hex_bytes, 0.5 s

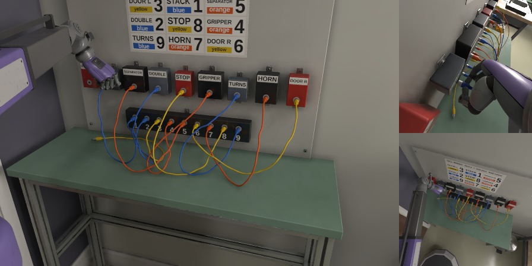R -341 355 1148, -13 91 38, 93 24 -27, 0, tips 17 36 104, 19 58 103, 7 33 70, -8 29 64, -17 31 56. Base. Camera 1367, 0 42 91, 100 1 0

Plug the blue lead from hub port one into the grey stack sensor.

8627F8824800800800FE6800800800800800800800800800800800800800800800800800800
